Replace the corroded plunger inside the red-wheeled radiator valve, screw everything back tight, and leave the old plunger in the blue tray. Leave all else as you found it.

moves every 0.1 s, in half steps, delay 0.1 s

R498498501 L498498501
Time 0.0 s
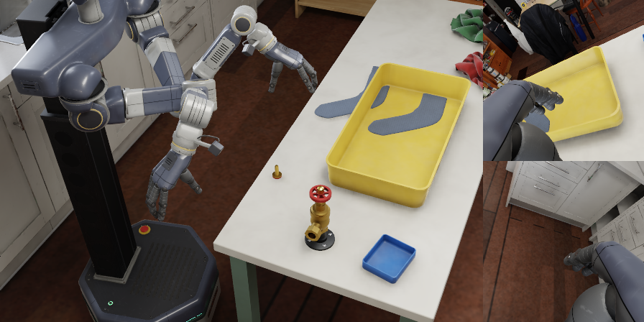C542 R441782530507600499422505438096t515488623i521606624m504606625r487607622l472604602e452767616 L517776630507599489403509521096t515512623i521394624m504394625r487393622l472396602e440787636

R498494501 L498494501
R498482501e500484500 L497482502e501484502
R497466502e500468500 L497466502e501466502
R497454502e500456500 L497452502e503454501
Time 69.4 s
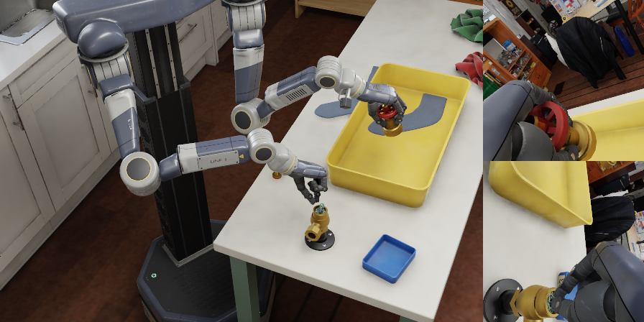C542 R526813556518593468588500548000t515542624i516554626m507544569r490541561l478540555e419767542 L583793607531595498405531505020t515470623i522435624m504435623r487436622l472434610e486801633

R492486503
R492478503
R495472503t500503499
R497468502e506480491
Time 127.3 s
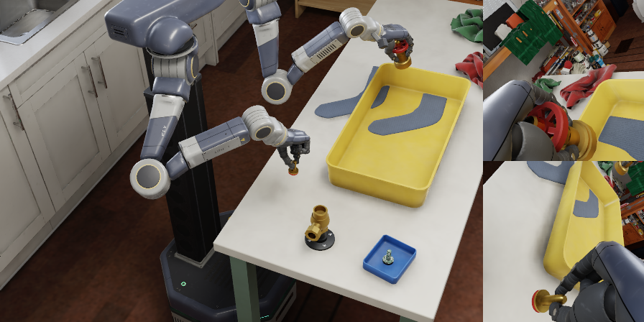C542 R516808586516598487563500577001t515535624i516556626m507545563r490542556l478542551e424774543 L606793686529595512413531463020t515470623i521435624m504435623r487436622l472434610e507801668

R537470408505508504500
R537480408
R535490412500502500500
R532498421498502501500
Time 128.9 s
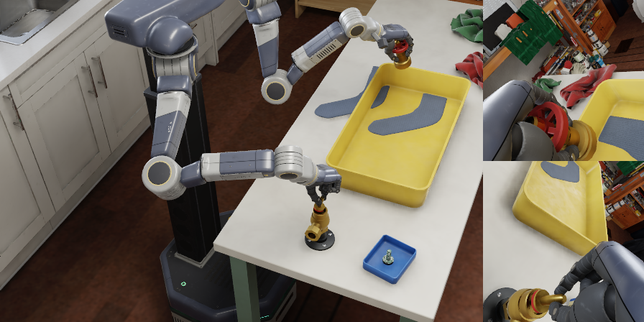C542 R530809552510599493568499573001t516535624i517556625m507545563r490543556l478542551e433768538 L606793686528595512413531463020t515470623i521435624m504435623r487436622l472434610e507801668

R500504500
R500500500
R500500500
R500502500
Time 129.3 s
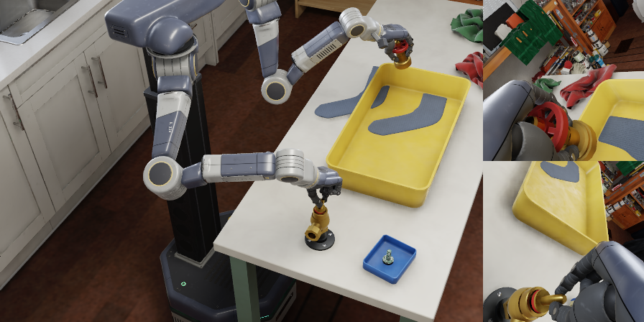C542 R530810551510599493568498573001t516535624i516556625m507545563r490543556l478542551e434769538 L606793686528595512413531463020t515470623i521435624m504435623r487436622l472434610e507801668

hold
R497502502499500498500
R493502507493500493500
R489502509487500487500
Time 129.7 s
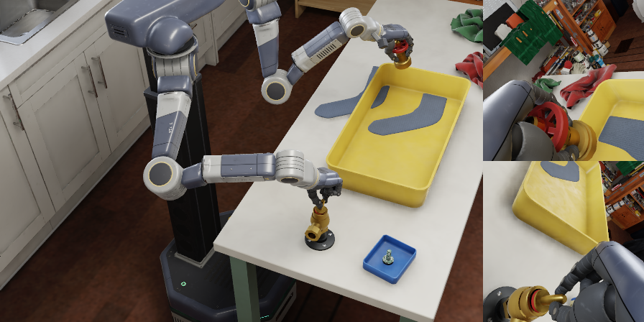C542 R531811551511599492568498573001t516535624i516556625m507545563r490543556l478542551e434769538 L606793686528595512413531463020t515470623i521435624m504435623r487436622l472434610e507801668

R488500511484500484500
R488500511486500483500
R493500507491500489500 Lt503479493i499513496
hold
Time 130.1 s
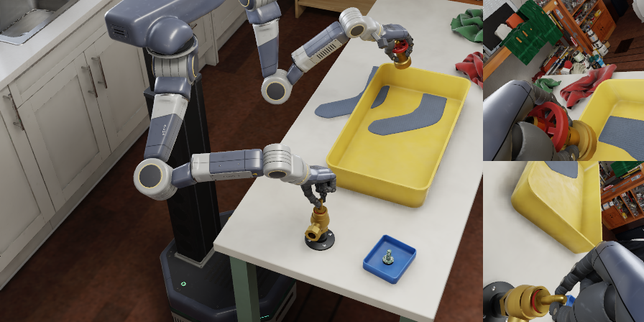C542 R529811552522596482568498573001t515535624i516556625m507545563r490543556l478542551e427773542 L606793686528595512413531463020t515470623i521435624m504435623r487436622l472434610e507801668

hold
Rt503513496i502488496 Lt503477492i499513496
Rt501504499i501496499 Li499514496
Rt500499500i500501500 Lt502476492
Rt500498500i500502500 Lt502477492
Rt500497500i499503500
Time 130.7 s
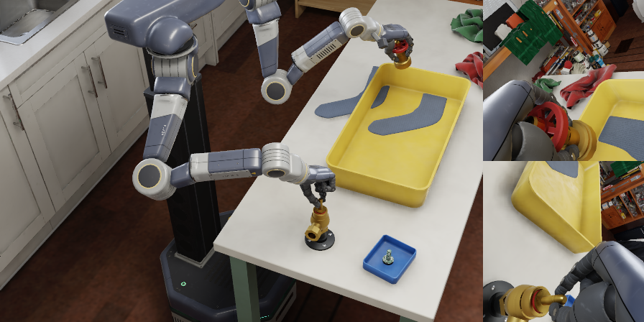C542 R529811552522596481568498573002t515534624i516557626m507545563r490543556l478542551e426773542 L606793686529595512413531463020t516470623i521435624m504435623r487436622l472434610e507801668

Rt500496500i499504500
Rt500492500i499509500m500498503r500498503l500500503 Lt503478493i499513497
Rt500495500m500499504r500497504l500499503
Rm500499508r500498506l501498506
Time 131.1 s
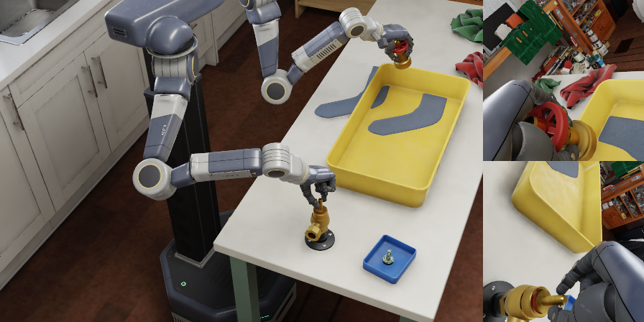C542 R529811552522596481568499573009t515529624i515562626m507545563r490543557l478541552e427774542 L606793686528595512413531463020t515470623i521435624m504435623r487436622l472434610e507801668

Rm500500505l500499503 Lt502479494i499512497
R498496501r500500502l500500503
R498486501m500500502r500500502l500500502 Lt502480494i499511497m501503499
R497476502r500500502e502484489
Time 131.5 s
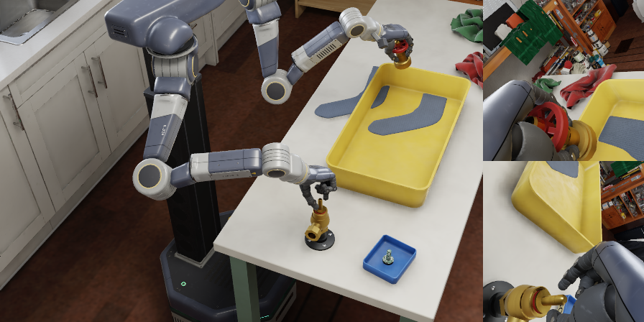C542 R529811552522596481568499573015t515526624i515567626m507544570r490540562l478540557e427773542 L606793686528595512413531463021t515470623i521435625m504435623r487436622l472434610e507801668

R496470501m500500502 Lt502481494
R493472497499500498500m499500502r500500502l500500501 Lt502480493i499513496
R487482492495500496500m499500502r500500502
R479494487493500497500m500500502 Lt502478492m500504498
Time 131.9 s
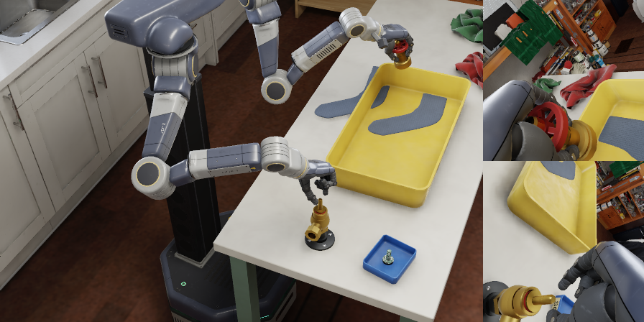C542 R529805552523596481568498573014t515526624i515567626m507543572r490540564l478540558e426771541 L606793686529595512413531463021t516470623i521435624m505435624r487436622l472434610e507801668

R479500487493500497500l501499501 Lt502476492i499514496
R485502488 Lt503475491i499515496m500505498
R491500494499500498500
Li500514496
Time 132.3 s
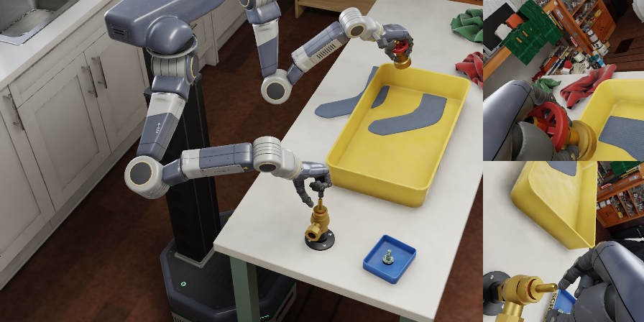C542 R525805549525594477568500573014t515526624i515567626m507543574r490540566l479539560e422771542 L606793686529595512413531463020t515470623i520435624m505435623r487436622l472434610e507801668

Lt502477492i500513496
hold
Lt502478493i499512497m500504499
hold
R497500502
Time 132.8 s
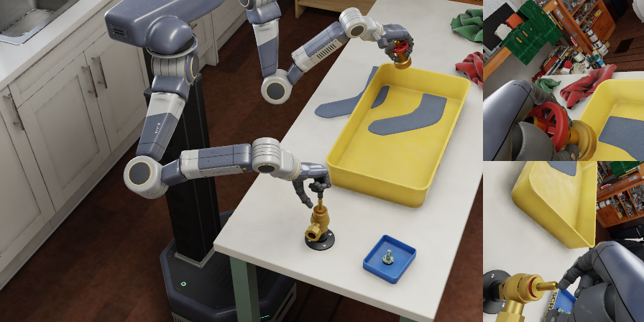C542 R525805549525594477568500573014t515526624i515567626m507543574r490540566l479539560e422771542 L606793686528595512413531463020t515470623i521435624m504435623r487436622l472434610e507801668

R498504504 Lt502480493
R499508503
R497510502 Lt502481494
R497514502 Lt502480494
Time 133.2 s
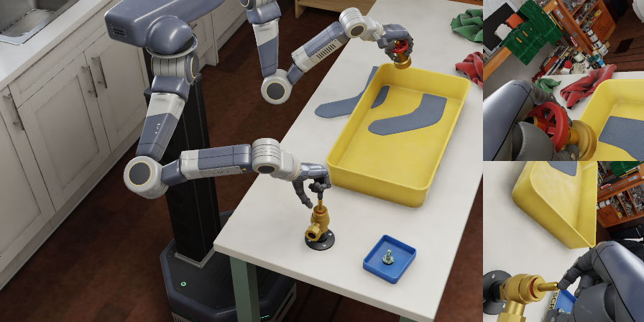C542 R525806549525594477568500573014t515526624i515567625m507543574r490540566l479539560e422772543 L606793686529595512413531463020t515470623i521435624m504435624r487436622l472434610e507801668

R497520502 Lt502479493i499513496
R496524501
R496524498
R498524497
